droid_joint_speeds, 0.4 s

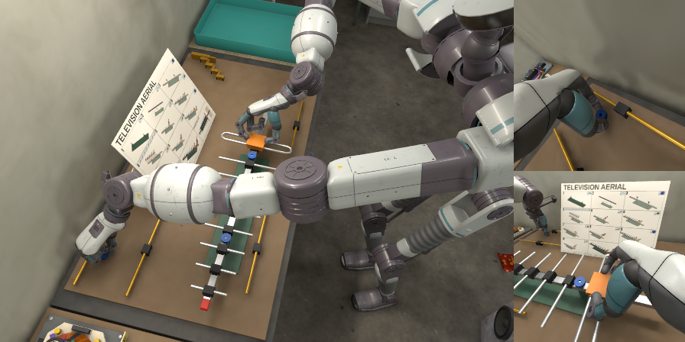R joints 103 69 -108 137 15 -57 128, 573 -168 107, 20 50 -84, 93 -37 0, 30, tips 27 24 135, 25 93 137, 9 56 78. L joints 104 3 -109 25 65 -59 77, 1044 140 30, 1 0 -100, -77 -64 0, 11, tips 23 -36 154, 23 -77 155, 9 -56 78. Torso joints 467. Base. Camera 730 688 1119, -11 -59 -80, -99 13 5

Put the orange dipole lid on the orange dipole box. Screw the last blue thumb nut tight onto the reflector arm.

[0.07, 0.05, -0.02, 0.05, 0.04, 0.01, -0.02, 0.74, 0.000, -0.059, 0.018, -0.008, 0.057, 0.024, 0.000, 0.000, 0.000, 0.02, 0.04, -0.01, 0.09, -0.02, -0.02, 0.05, 1.00, 0.000, 0.000, 0.000, 0.000, 0.000, 0.000, 0.000, 0.000, 0.000, 0.001, 0.000, 0.000, 0.000]
